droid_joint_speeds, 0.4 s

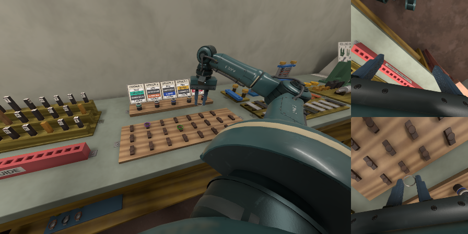R joints 62 92 -43 98 -86 108 -122, 346 -524 62, 0 1 -100, 78 63 1, 27. L joints 142 37 -116 91 129 -98 47, 427 196 207, 0 0 -100, 0 100 0, 110. Torso joints 334. Base. Head -48 35. Camera 89 -65 333, 55 -60 -57, -74 -67 0

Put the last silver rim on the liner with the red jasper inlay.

[0.41, -0.55, -0.01, -1.22, -0.78, 0.26, -0.91, 0.77, 0.00, 0.00, 0.00, 0.01, 0.00, 0.00, 0.00, 0.00, 0.001, 0.000, 0.000, 0.000, 0.00, 0.00]
